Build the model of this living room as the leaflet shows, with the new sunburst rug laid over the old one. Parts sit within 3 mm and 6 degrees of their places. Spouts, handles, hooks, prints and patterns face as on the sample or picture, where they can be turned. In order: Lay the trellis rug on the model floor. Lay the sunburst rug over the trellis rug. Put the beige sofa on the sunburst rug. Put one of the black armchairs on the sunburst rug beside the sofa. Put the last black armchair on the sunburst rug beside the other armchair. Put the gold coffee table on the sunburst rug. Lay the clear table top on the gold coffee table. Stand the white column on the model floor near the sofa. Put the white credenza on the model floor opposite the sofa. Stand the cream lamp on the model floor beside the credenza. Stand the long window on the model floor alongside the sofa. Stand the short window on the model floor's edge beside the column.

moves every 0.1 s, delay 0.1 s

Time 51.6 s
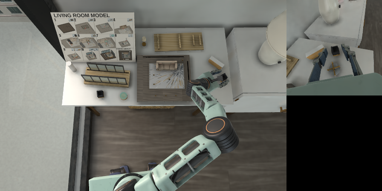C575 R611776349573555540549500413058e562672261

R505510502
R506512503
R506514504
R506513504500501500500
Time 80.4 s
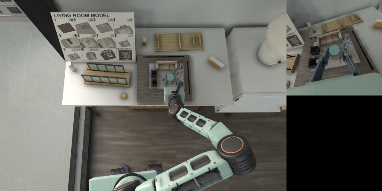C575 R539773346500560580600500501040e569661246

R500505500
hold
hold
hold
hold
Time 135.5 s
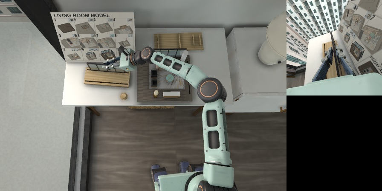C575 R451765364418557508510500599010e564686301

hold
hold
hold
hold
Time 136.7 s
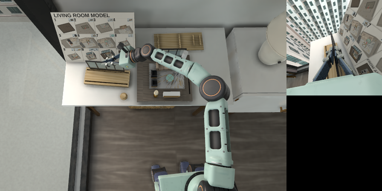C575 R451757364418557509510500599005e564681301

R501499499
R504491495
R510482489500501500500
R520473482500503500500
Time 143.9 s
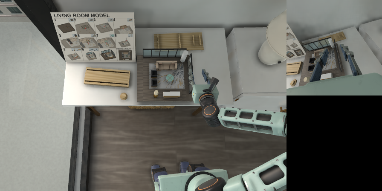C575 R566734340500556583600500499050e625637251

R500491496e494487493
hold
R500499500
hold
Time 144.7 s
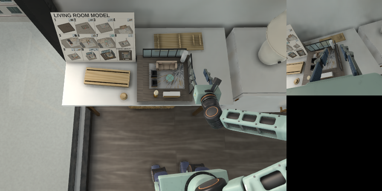C575 R566729338500556583600500499050e622631247

hold
hold
hold
hold
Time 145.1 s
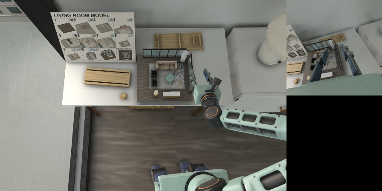C575 R566729338500556583600500499050e622631247

done
